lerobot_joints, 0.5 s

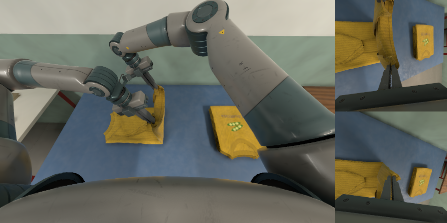R joints 102 -14 -115 64 -74 96 -107, 606 77 253, -1 -45 -89, 0 -89 45, 4. L joints 88 47 -93 144 81 -62 99, 383 78 256, 0 -45 -89, 1 -89 45, 5. Torso joints 800. Base. Head 0 56. Camera 127 3 713, 56 0 -83, 0 -100 0
{"right_j1.pos": 101.8, "right_j2.pos": -14.2, "right_j3.pos": -115.2, "right_j4.pos": 64.1, "right_j5.pos": -74.3, "right_j6.pos": 96.3, "right_j7.pos": -107.2, "right_grip.pos": 3, "left_j1.pos": 87.8, "left_j2.pos": 46.8, "left_j3.pos": -93.2, "left_j4.pos": 143.9, "left_j5.pos": 81.1, "left_j6.pos": -62.0, "left_j7.pos": 98.8, "left_grip.pos": 4, "t1.pos": 800.2, "forward.pos": 0.0, "left.pos": 0.0, "turn_left.pos": 0.0, "pan.pos": 0.0, "tilt.pos": 56.0}

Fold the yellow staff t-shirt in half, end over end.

{"right_j1.pos": 102.1, "right_j2.pos": -15.2, "right_j3.pos": -115.9, "right_j4.pos": 63.1, "right_j5.pos": -73.8, "right_j6.pos": 96.4, "right_j7.pos": -107.4, "right_grip.pos": 1, "left_j1.pos": 87.3, "left_j2.pos": 48.0, "left_j3.pos": -92.8, "left_j4.pos": 144.0, "left_j5.pos": 81.5, "left_j6.pos": -61.6, "left_j7.pos": 97.6, "left_grip.pos": 5, "t1.pos": 803.0, "forward.pos": 0.0, "left.pos": 0.0, "turn_left.pos": 0.0, "pan.pos": 0.2, "tilt.pos": 56.0}
